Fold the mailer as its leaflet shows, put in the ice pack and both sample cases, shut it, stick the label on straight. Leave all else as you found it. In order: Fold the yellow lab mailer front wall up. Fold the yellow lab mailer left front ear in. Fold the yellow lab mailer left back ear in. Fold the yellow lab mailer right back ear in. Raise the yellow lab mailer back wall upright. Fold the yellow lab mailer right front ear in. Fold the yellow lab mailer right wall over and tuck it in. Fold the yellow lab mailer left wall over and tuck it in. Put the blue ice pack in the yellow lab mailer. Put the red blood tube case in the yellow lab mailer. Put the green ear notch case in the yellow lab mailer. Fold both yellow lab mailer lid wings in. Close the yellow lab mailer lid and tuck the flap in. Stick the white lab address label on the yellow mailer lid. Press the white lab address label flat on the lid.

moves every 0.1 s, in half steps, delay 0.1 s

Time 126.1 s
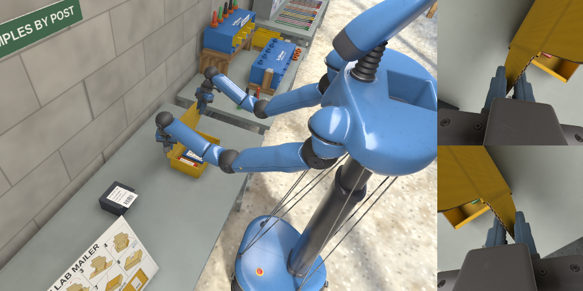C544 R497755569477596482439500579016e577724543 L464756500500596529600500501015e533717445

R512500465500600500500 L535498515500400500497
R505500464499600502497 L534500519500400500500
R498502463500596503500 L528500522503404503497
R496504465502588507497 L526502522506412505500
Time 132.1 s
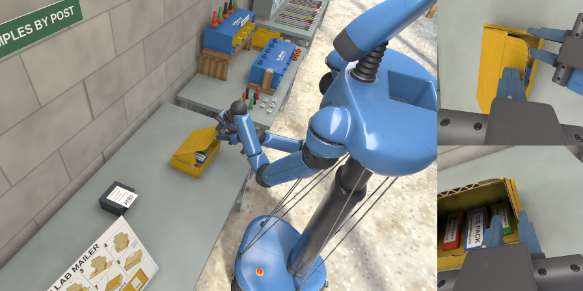C544 R524771543420543541546502589025e650749510 L521748532468586539580547462000e573739450

R530508484521462446540
R527510503518456444529
R524512521516454442500
R519510538512452444500
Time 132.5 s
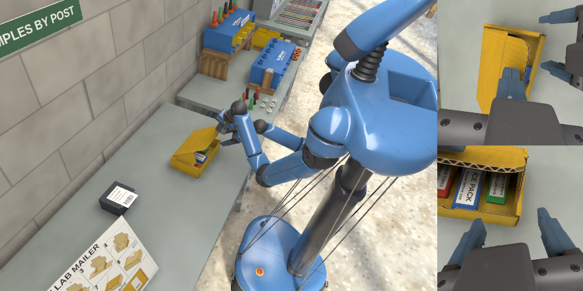C544 R531773542432569526513477596075e649749509 L521748532468586539580547462000e573739450

R512512553508450446500
R498510560505446449500
R485508559504444453500
R466508550501442456500
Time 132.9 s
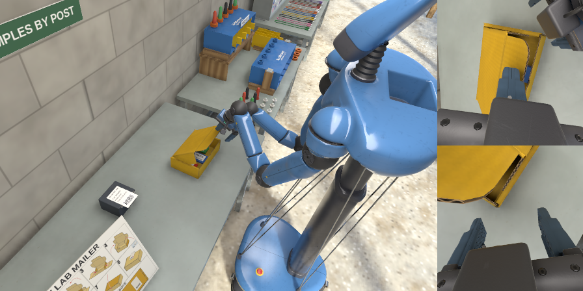C544 R532775553457590508465475590075e629751514 L521748532468586539580547462000e573739450

R447506539500440460500 L503502500
R432506526499438465500 L515524495498500499500
R424508513500440470500 L529548488497500495500
R431512500499450477500 L536568486495500490500
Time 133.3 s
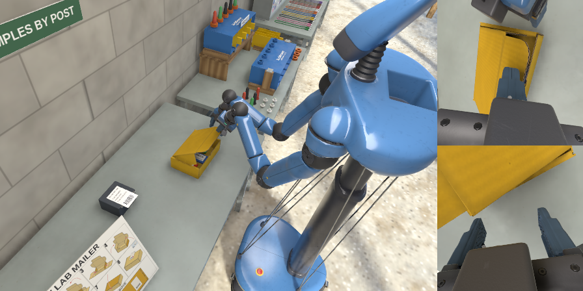C544 R520777560484599495423491564075e601743528 L523751531469587538580546461000e574740449

R444518494500464484500 L536580486495500488500
R465526491502480491500 L530584487493500486500
R484528491500492497500 L522580490495500488500
R494522492500498500500 L512552495497500492500
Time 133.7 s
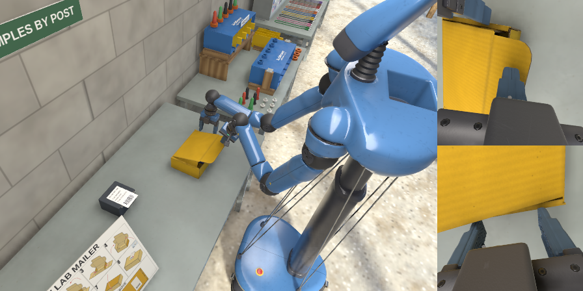C544 R509782559497600492410500544075e585734533 L529769528477591534584536460000e578743443

R500518494
R500518494 L500502500
hold
hold
L500532500498500496500
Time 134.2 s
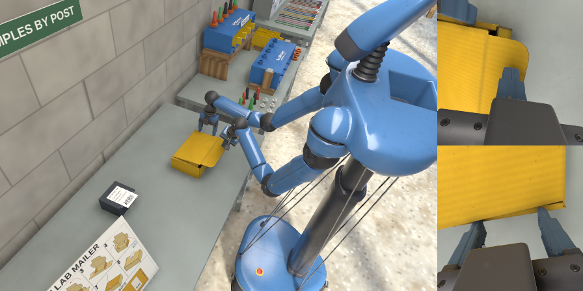C544 R509782559496600492410500543075e584733533 L531773528479592533585534459000e579744442

L504562498495500493500
L508568497
L510560495
L498552499
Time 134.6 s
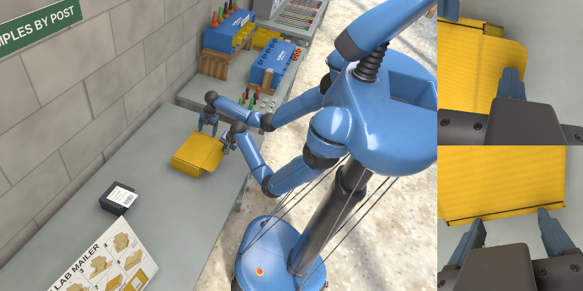C544 R509782559496600492410500543075e584733533 L532783528481593532586531459000e579745440

L483544504
L474532509
L467518511
L467504511
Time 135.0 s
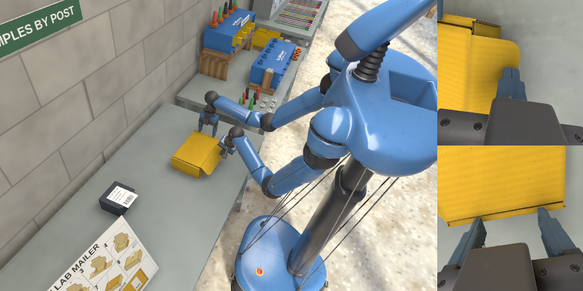C544 R509782559496600493410500543075e584733533 L530790529481593532585532459000e579745440

L469490510
L477478511
L481470510
L484460510505500504500
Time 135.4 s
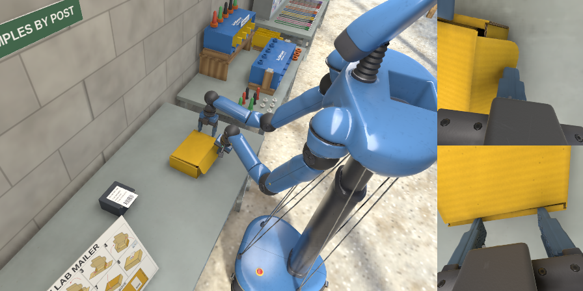C544 R508782558496600493410500544075e584733533 L526789530482593531586530459000e576743443

L479450511506500508500
L474446514507500514500
L469446518510500516500
L469460518508500515500
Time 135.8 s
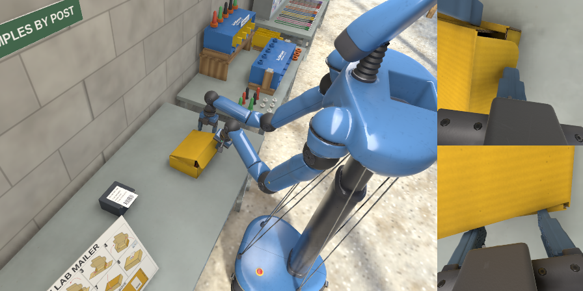C544 R508782558496600492410500544075e583733533 L523779531477592533584535460000e575742445

L470478516506500511500
L478500510
L486516504
L493526499
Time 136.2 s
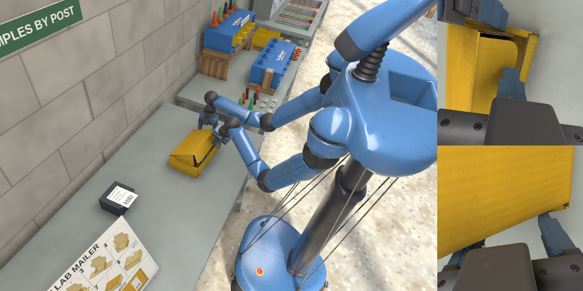C544 R508782558496600492410500544075e584733533 L518775534471588537582543461000e574742445

L498530496498500499500
L502530494497500497500
L502524494498500496500
hold
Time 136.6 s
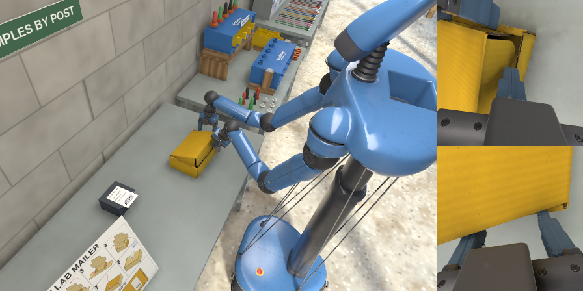C544 R508782558496600492410500544075e584733533 L519780533472589536582542460000e575742444

L494504498
hold
hold
L504484490495502493500
L510460482491504486500
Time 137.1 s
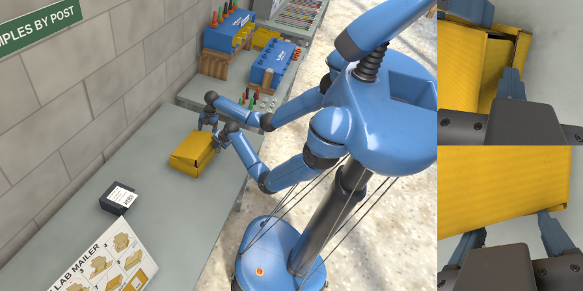C544 R508782558496600492410500544075e584733533 L520782533474589536582541460000e575743444

L501428487492504488500
L484412494495502490500
L456436504
L440478511
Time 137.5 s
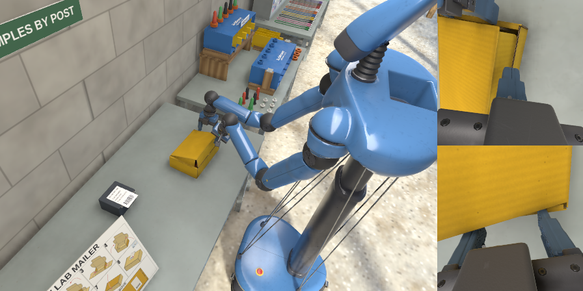C544 R508782558496600492410500544075e584733533 L520768530482593533584532457000e571740447

L457528507
L483562498
L500570494
L505562494
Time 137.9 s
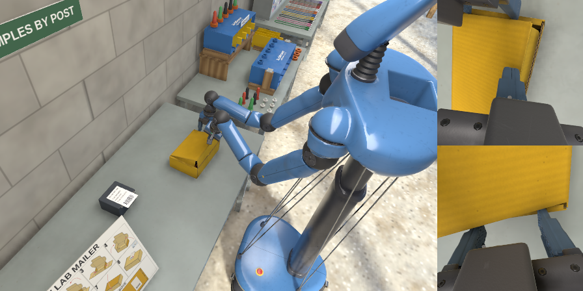C544 R508782558496600492410500544075e584733533 L512771531483593532585531456000e567738450

L504544495
L501526498
L500512500
hold
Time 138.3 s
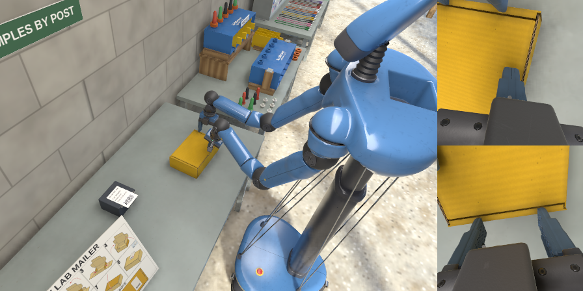C544 R508782558496600492410500544075e584733533 L513781530483593532585531457000e569740447

hold
R506510500 L499492502
R506500502 L497480500500500500530
R508482507502502501500 L494464495
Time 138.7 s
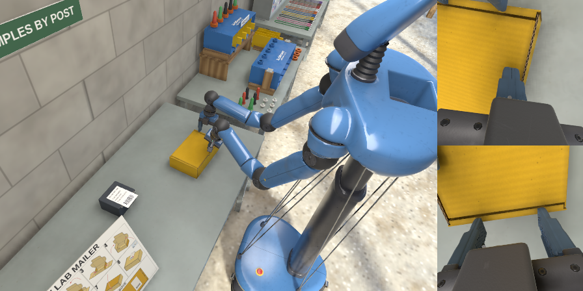C544 R508782558496600492410500544075e584733533 L513780530483593532585531457000e569740447

R506460511502504504500 L488454484500500503527
R505436512504504511500 L474454466501498508500
R502424510508504518500 L460464446502496513500
R498426506509504524500 L444478424504496517500
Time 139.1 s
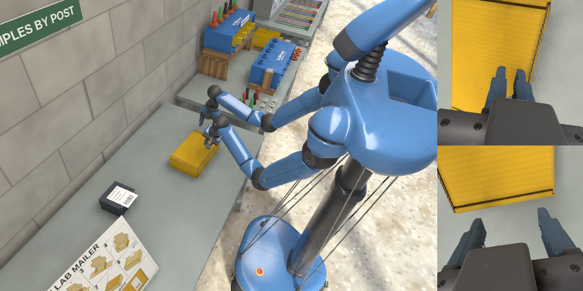C544 R509772561490599495411493546075e585734533 L508771525478592533584535458022e568740446

R495434503510504525500 L430492409504494520500
R495450503508504521500 L423500403506494521500
R496470502507502514500 L423502400506494521500
R499486502502500507500 L424500401504494522500
